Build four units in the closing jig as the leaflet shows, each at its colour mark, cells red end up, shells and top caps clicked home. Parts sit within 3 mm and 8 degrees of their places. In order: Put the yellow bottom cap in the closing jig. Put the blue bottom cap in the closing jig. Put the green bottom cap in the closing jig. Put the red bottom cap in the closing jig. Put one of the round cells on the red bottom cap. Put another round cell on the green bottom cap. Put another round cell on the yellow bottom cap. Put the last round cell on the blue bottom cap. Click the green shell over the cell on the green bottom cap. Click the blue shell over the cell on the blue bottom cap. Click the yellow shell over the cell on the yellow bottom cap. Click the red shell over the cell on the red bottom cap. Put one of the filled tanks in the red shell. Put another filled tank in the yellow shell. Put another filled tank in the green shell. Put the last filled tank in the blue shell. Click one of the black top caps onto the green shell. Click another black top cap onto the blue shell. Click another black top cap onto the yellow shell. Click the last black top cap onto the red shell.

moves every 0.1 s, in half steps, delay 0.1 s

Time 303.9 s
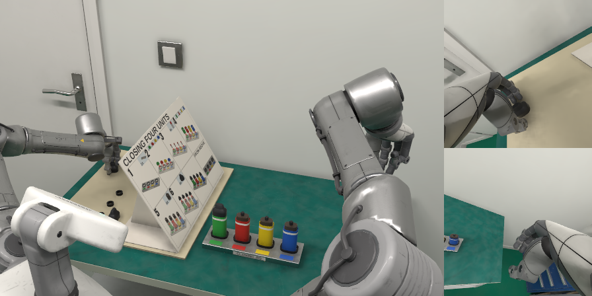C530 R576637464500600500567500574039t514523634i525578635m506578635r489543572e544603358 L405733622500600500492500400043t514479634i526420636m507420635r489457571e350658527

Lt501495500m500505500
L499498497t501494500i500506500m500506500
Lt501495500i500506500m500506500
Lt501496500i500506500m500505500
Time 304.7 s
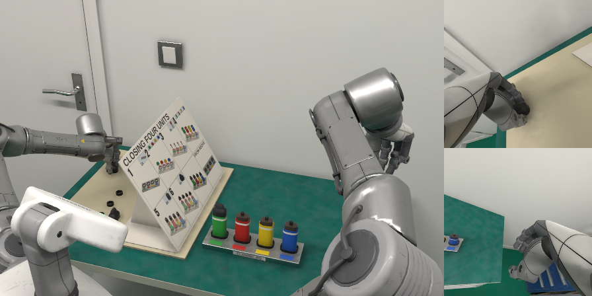C530 R576637464500600500567500574039t514523634i525578635m506578635r489543572e544603358 L405733622500600500493500400024t515471635i526431636m507431636r489457571e350658527

L501494496t503473491i498513496m499510495r500500497
L508474491t502475491m499511495r500500497e506490502
L518448483t502475492i498514496r500500497e506480499
L528426475t502475492m500512495r500500497
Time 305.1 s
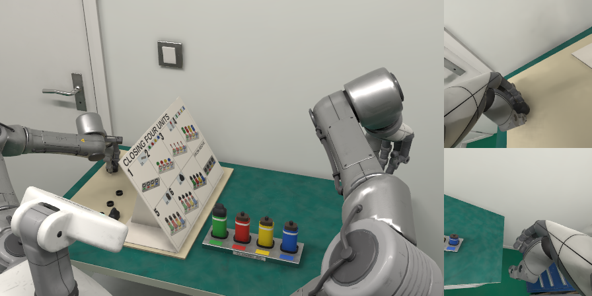C530 R576637465500600500567500574039t514523634i525578635m506578635r489543572e544603358 L406732621500600500493500400021t515469634i526432636m506431635r489457568e350657527

L536412471t502474491i498515495m500513495r500500497
L538406470499500502500t502472490i498516494m500513494r500499497
L540404468t502472490r500499497
L541402467t502472490r500499497
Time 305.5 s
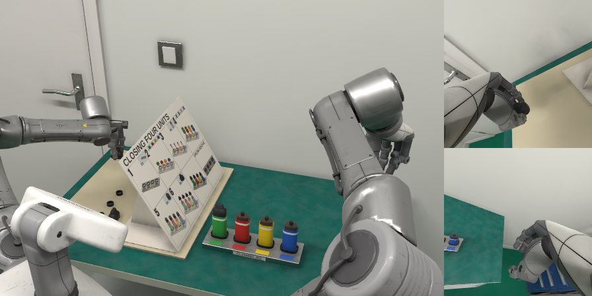C530 R576637464500600500567500574039t514523634i525578635m506578635r489543572e544603358 L413714616500600501493500400021t515469634i526432636m507432635r489456564e349652525

L543402466500502500500t502472490i497515495m499513495
L545404467t502472490r500499498
L546404466499504502500t502472490e528470504
L546404466t502472490r500498499
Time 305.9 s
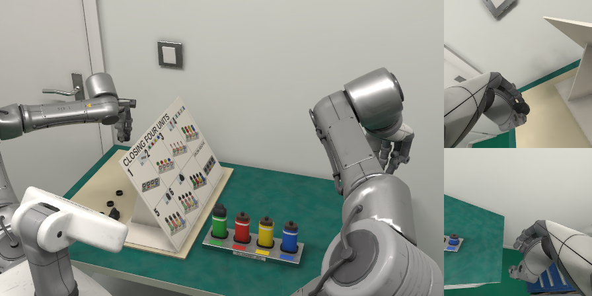C530 R576637464500600500567500574039t514523634i525578635m506578635r489543572e544603358 L422693609500600501492501400021t515469634i526433636m506432635r489455561e351648524

L551404466498504499500t502472490
L553408466498504499500t502472490
L559410464499504502500t502472490
L567418463499504502500t502472490
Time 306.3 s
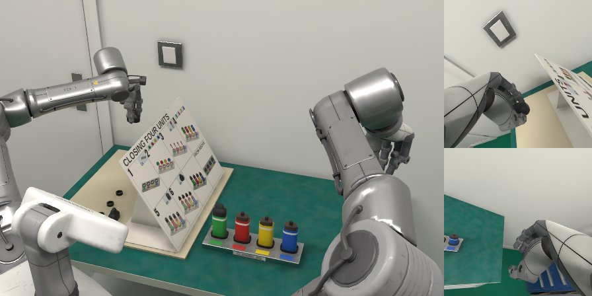C530 R576637464500600500567500574039t514523634i525578635m506578635r489543572e544603358 L432673602500600500489500401021t515469634i526433636m506432635r489453560e357642525

L574430460500504500500t502472490e559462508
L583454456500504500500t502472490
L590476453502504501500t502472490
L592500450500506500500t502472490
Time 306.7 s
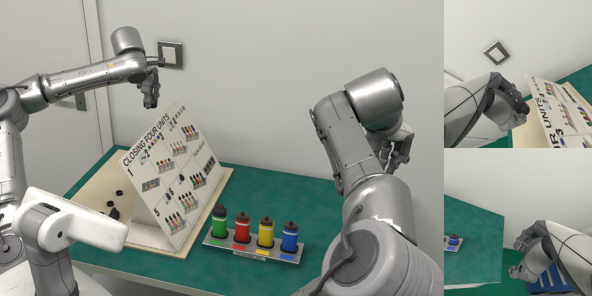C530 R576637464500600500567500574039t514523634i525578635m506578635r489543572e544603358 L449659594500600500487500401021t515469634i526433636m506432635r489453560e369634527

L589518448t502472490
L585530446500504500500t502472490e554492509
L585534443500506500500t502472490e552494508
L582536439500506500500t502472490e557498508
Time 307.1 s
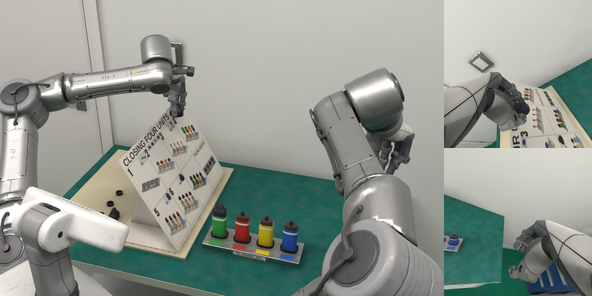C530 R576637464500600500567500574039t514523634i525578635m506578635r489543572e544603358 L468662583499600500483500401021t515469634i526433636m506432635r489453560e381632529

L581538438500504500500t502472490e559500508
L581538438498504499500t502472490e562502507
L578538439499506497500t502472490e563502505
L578540439t502472490
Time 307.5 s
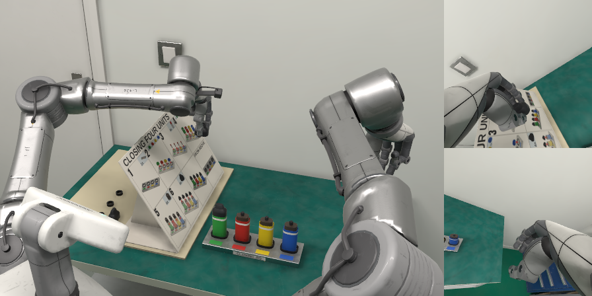C530 R576637464500600500567500574039t514523634i525578635m506578635r489543572e544603358 L487671570499600500480500402021t515469634i526433636m506432635r489453560e393632530

L576540438500504500500t501472490
L576540438500506500500t501472490
L574540438t501472490e572508496
L574540438498504499500t501472490e576508492
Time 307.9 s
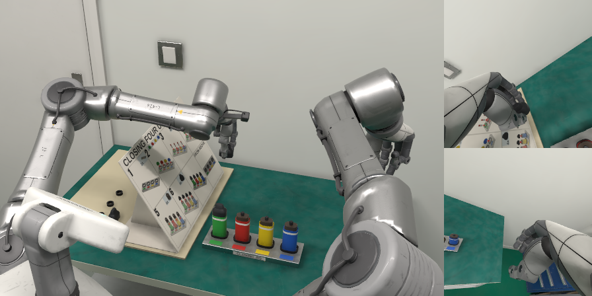C530 R576637464500600500567500574039t514523634i525578635m506578635r489543572e544603358 L504680556499600500476500403021t515469634i526433636m506432635r489453560e407633530

L574540438498504499500t501472490e579512489
L575542436501504498500t501472490e583516487
L576542435501504498500t501472490e582520484
L576542435500504500500t501472490e585522479
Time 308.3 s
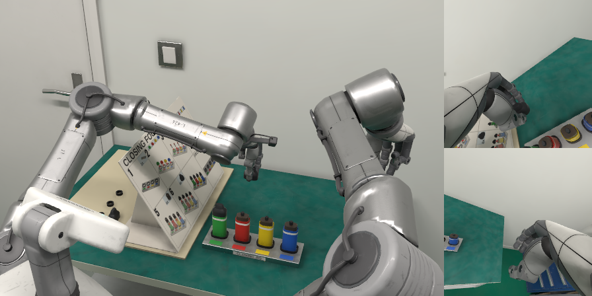C530 R576637464500600500567500574039t514523634i525578635m506578635r489543572e544603358 L521690543499600500474500404021t515469634i526433636m506432635r489453560e424635528

L572542437500504500500t501472490m500512495e583524475
L567540441t501472490e577526474
L560536448499502497500t501472490e568524473
L545528460t501472490
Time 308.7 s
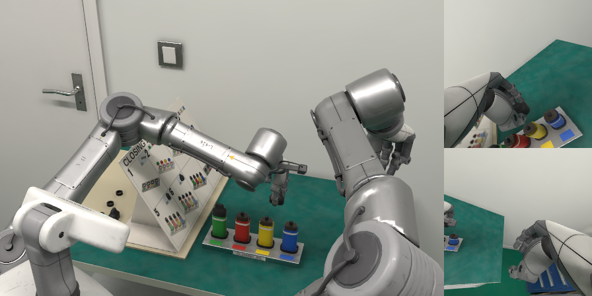C530 R577637464500600500567500574039t514523634i525578635m506578635r489543572e544603358 L537699529498600500471500404021t515469634i526433636m507432635r489453560e442639522

L529520474t501472490
L514512485t501472490
L504506493t501472490
L499500497t501472490
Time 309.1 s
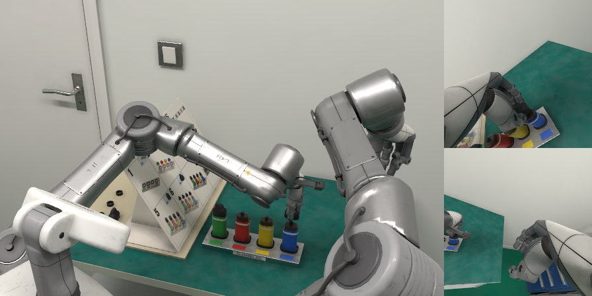C530 R577637464500600500567500574039t514523634i525578635m506578635r489543572e544603358 L545704522499600500471499404021t515469634i526433636m507432635r489453560e450642518

L498498499t501472490
Lt501472490
Lt501472490
Lt501472490
Lt501472490
Lt501472490
Lt501472490
L494498501t501472490
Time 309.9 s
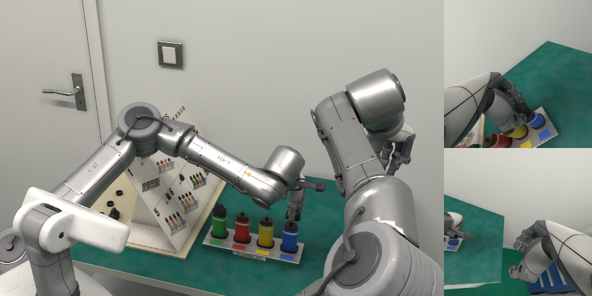C530 R577637464500600500567500574039t514523634i525578635m506578635r489543572e544603358 L546705522500600500471500404021t515469634i526433636m507432635r489453560e451642518

L493498503t501472490
L494500501t501472490
Lt501472490
Lt500472490
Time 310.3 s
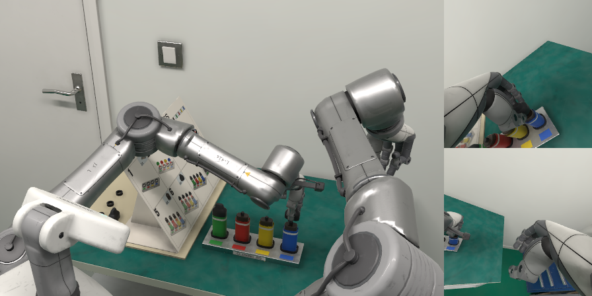C530 R577637464500600500567500574039t514523634i525578635m506578635r489543572e544603358 L545705522500600500471500404021t515469634i526433636m507432635r489453560e450642519

Lt500472490
L497498498501498498500t500472490
L493502496504496493500t500472490
L491506492505494492500t500472490
L493506496t500472490
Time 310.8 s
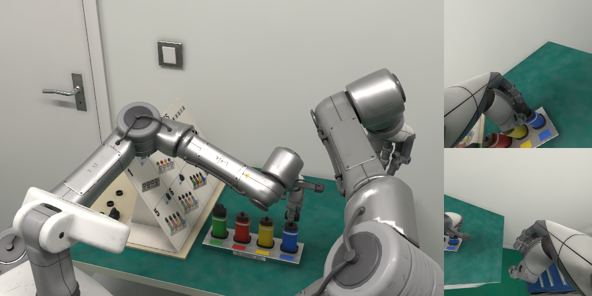C530 R577637464500600500567500574039t514523634i525578635m506578635r489543572e544603358 L545705522502600501472502404021t515469634i526433636m507432635r489453560e450643519

L496508499t500472490
L497514501t500472490
L498518499t500472490
L498518499t500472490
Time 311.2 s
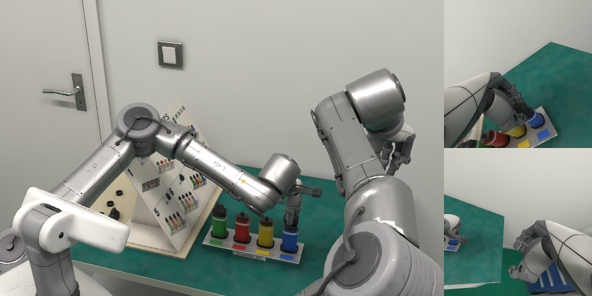C530 R577637464500600500567500574039t514523634i525578635m506578635r489543572e544603358 L545708521504600502474503404021t515469634i526433636m507432635r489453560e450644519

L497518501t500472490i497516494
L496514499t500472490
L496510499t500472490
L497512501t500472490
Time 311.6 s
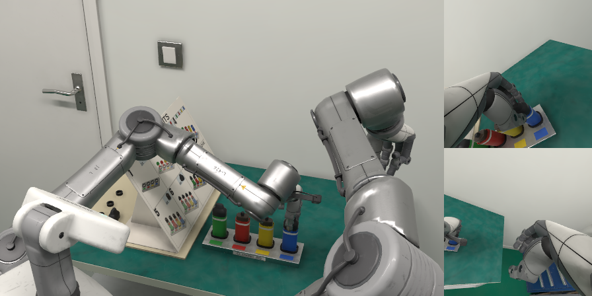C530 R577637464500600500567500574039t514523634i525578635m506578635r489543572e544603358 L545712521504600502474503404021t515469634i526433636m507432635r489453560e450646520

L497512501t500472490
L496514499t500472490
L497518501t500472490
Lt500472490
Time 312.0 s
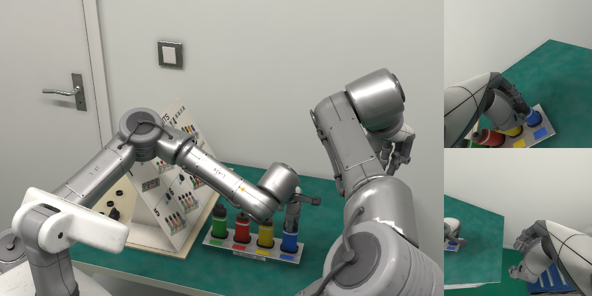C530 R576637464500600500567500574039t514523634i525578635m506578635r489543572e544603358 L545713521504600503474504404020t515469634i526433635m507432635r489453560e450647520

L496516499t500473490
Lt500473490
L496514499t500473490
L496506499t500473490e504500498
L496500499t500473490e502494497
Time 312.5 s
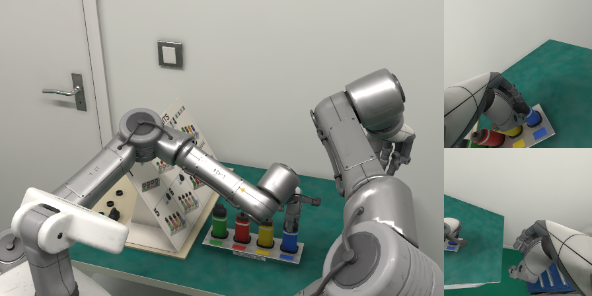C530 R576637464500600500567500574039t514523634i525578635m506578635r489543572e544603358 L545713521504600503474504404020t515469634i526432635m507432635r489453560e450647520

L497494501t500473490
L497492498t500473490
L497492498t500472490
Lt500472490
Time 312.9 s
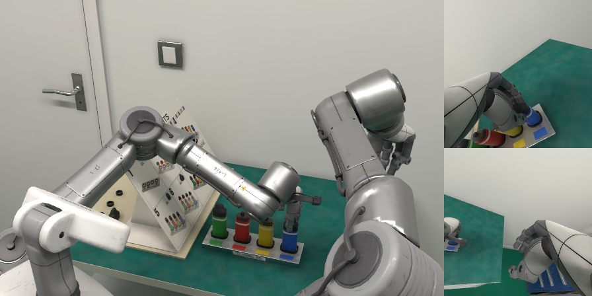C530 R577637464500600500567500574039t514523634i525578635m506578635r489543572e544603358 L545713521503600502474503404021t515469634i526433635m507432635r489453560e450646520

Lt500472490
L497496501t500472490
Lt499472490
Lt499472490
Lt499472490
Lt499483495i498509497m500507497
L497502501t500497500i500502500m500501500
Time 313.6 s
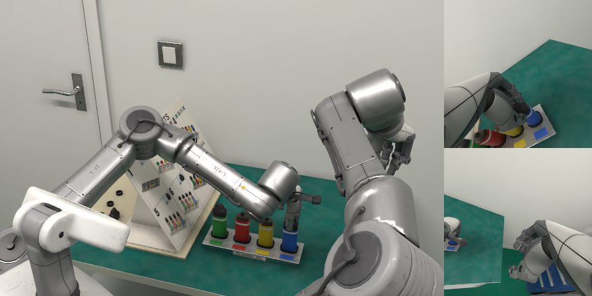C530 R577637464500600500567500574039t514523634i525578635m506578635r489543572e544603358 L545712521504600502474503404021t515469634i526433635m507432635r489453560e450646520

L497506501t500501500i500499500m500499500
hold
L497500498t500500499i500499500m500499500
Li500499500
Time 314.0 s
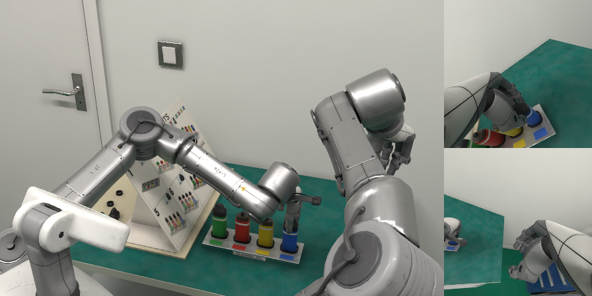C530 R577637464500600500567500574039t514523634i525578635m506578635r489543572e544603358 L545713521504600502474503404025t515471634i526431636m507430635r489453560e450646520

L496490499500502500500t499503500i500496500m500496500
L494466501500506500500t499507500i500490499m500491499r500502504
L486442503500512500500t499508500m500490499r500501505
L462428507498518499500t499504500i500494500m500494500r500501506
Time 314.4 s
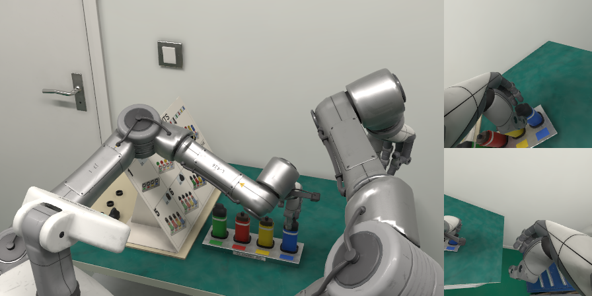C530 R577637464500600500567500574039t514523634i525578635m506578635r489543572e544603358 L544709522503600502471503404036t514476634i526424635m507424635r489454562e449645520

L442424512498524499500r500501506e422460525
L427428517500526500500r500501505
L416432519499528502500r500502504
L410436520499532502500r500501502
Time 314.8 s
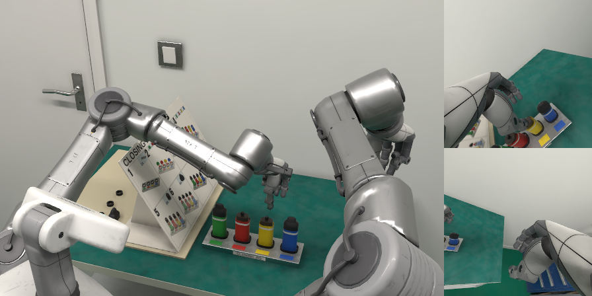C530 R576637464500600500567500574039t514523634i525578635m506578635r489543572e544603358 L531693524504600502454504411042t514478634i526420635m507420635r489456570e433636525

L409440519499534502500
L408444521499534502500e386488514
L409446522499534502500e386490507
L410448520499536502500
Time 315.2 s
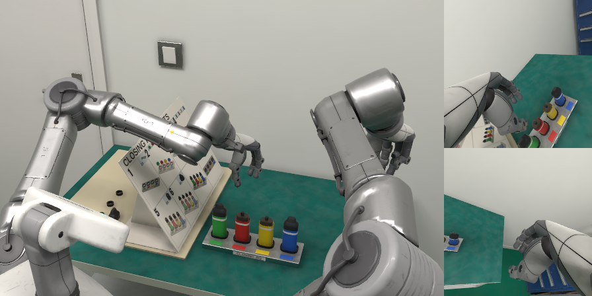C530 R576637464500600500567500574039t514523634i525578635m506578635r489543572e544603358 L512680529504600501433504426042t514478634i526420635m507420635r489457571e407632530

L410452520498536503500
L412456522498536503500
L413458520499536502500
L413460520499536502500
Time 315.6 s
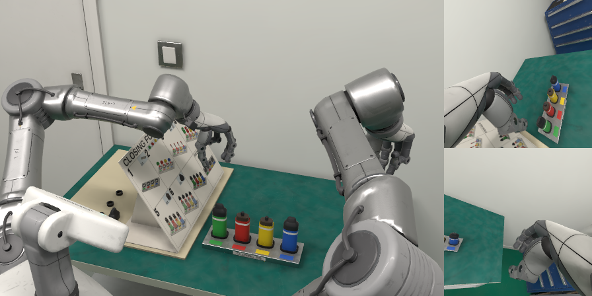C530 R576637464500600500567500574039t514523634i525578635m506578635r489543572e544603358 L493670534503600500415503447042t514478634i526420635m507420635r489457571e384633530

L412464522499536502500
L412466522499536502500
L412468522499538502500
L412472522499536502500
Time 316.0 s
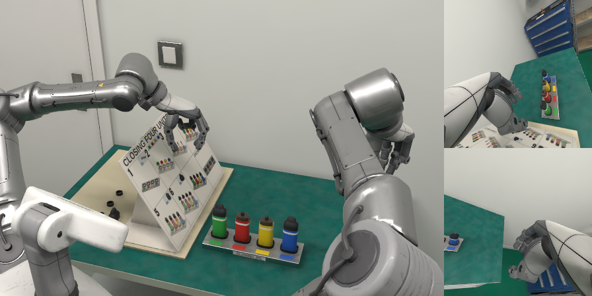C530 R576637464500600500567500574039t514523634i525578635m506578635r489543572e544603358 L474663539503600500404503472042t514478634i526420635m507420635r489457571e365636526

L412476522499536502500e452508478
L410480520498536503500
L409482522498536503500
L411488523501536503500
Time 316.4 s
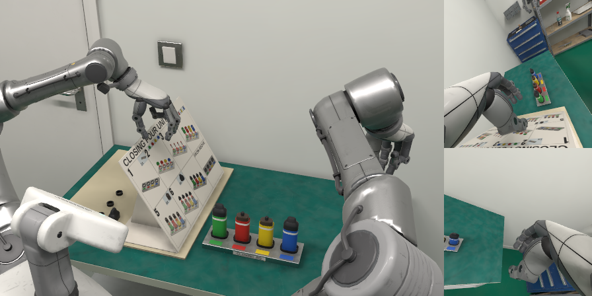C530 R576637464500600500567500574039t514523634i525578635m506578635r489543572e544603358 L454658544502600499400502499042t514478634i526420635m507420635r489457571e352639521

L409494522501536503500
L406500520499538502500
L404506519498538503500
L404518519499536504500
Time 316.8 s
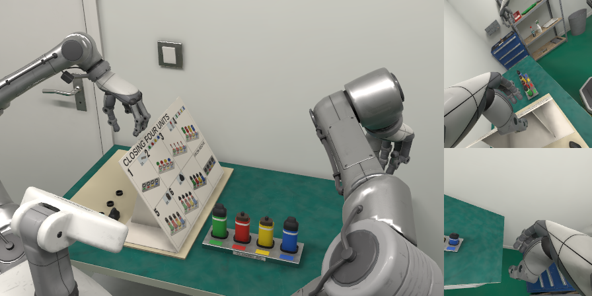C530 R576637464500600500567500574039t514523634i525578635m506578635r489543572e544603358 L434658549502600499404502527042t514478634i526420635m507420635r489457571e344643517

L412536514501536503500
L423558505499536502500
L440576497499536502500
L463590488501536503500
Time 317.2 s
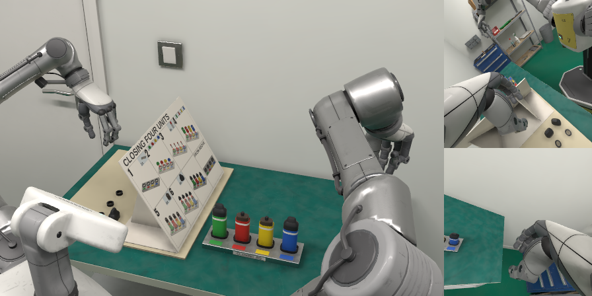C530 R576637464500600500567500574039t514523634i525578635m506578635r489543572e544603358 L416668551502600500415502552042t514478634i526420635m507420635r489457571e337646513

L484598480501534503500
L499600476501532503500
L507600474499530502500
L513600473499528502500
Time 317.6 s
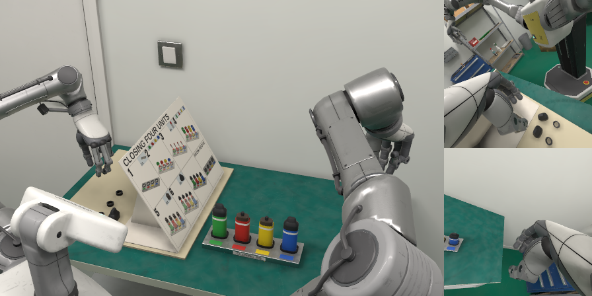C530 R576637464500600500567500574039t514523634i525578635m506578635r489543572e544603358 L413690548500600500431500572042t514478634i526420635m507420635r489457571e334648512

L516596475500528500500
L513592480503524499500
L510582485503520499500
L505562489500514500500e518504516
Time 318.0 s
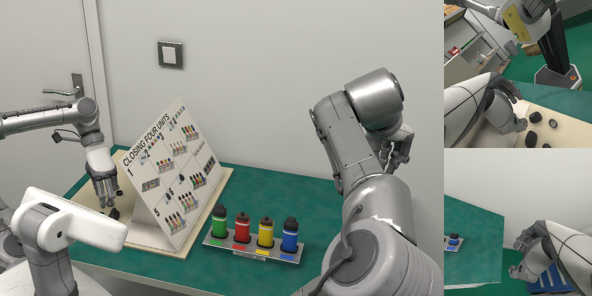C530 R576637465500600500567500574039t514523634i525578635m506578635r489543572e544603358 L416712543500600500446500584042t514478634i526420635m507420635r489457571e337651515

L502540494500508500500
L501518498501504498500
hold
L499498497
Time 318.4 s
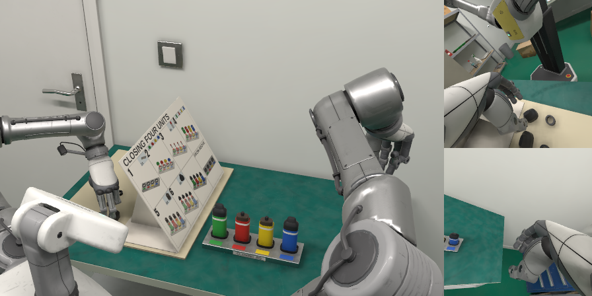C530 R576637464500600500567500574039t514523634i525578635m506578635r489543572e544603358 L416720543500600500451500587042t514478634i526420635m507420635r489457571e339652517

hold
hold
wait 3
L503498495
hold
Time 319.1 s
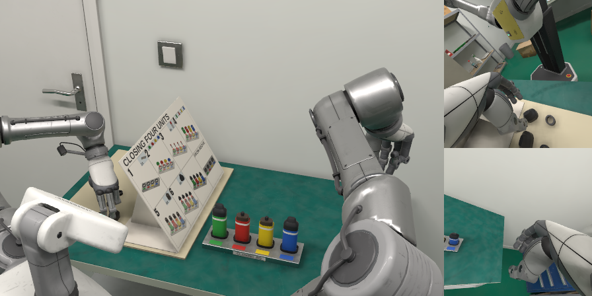C530 R576637464500600500567500574039t514523634i525578635m506578635r489543572e544603358 L416720542500600500451500587042t514478634i526420635m507420635r489457571e339652517

hold
hold
L499520497
L501542498502502501500
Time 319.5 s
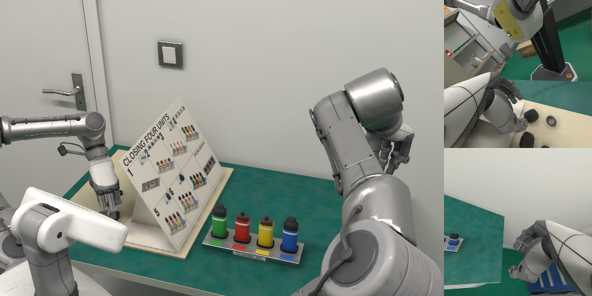C530 R576637464500600500567500574039t514523634i525578635m506578635r489543572e544603358 L417720542500600500451500587042t514478634i526420635m507420635r489457571e339652517

L501548498
L501542498
L501532498500500500500
L499522497
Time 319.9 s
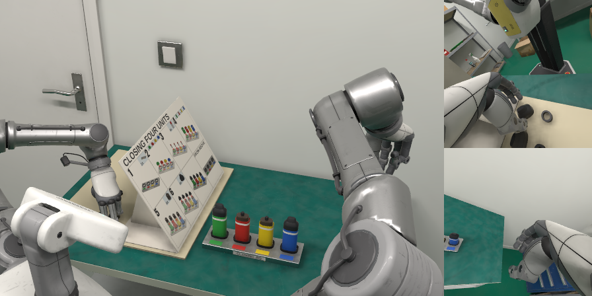C530 R576637465500600500567500574039t514523634i525578635m506578635r489543572e544603358 L417730543500600500452500588042t514478634i526420635m507420635r489457571e341653519

L499512497
hold
hold
hold
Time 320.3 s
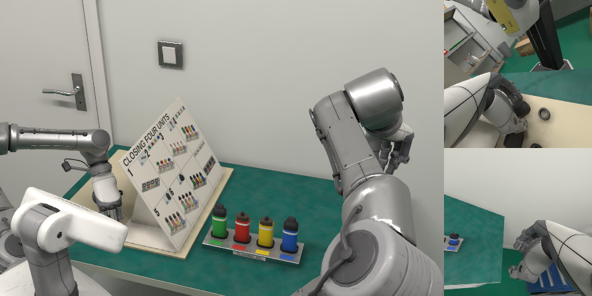C530 R576637464500600500567500574039t514523634i525578635m506578635r489543572e544603358 L417733542500600500452500588042t514478634i526420635m507420635r489457571e342654520

L501500498t500497500i500504500m500503500
Lt501496500i500505500m500505500
Lt501496500i500506500m500505500
L501498496t501496500i500506500m500505500
Li500506500m500505500
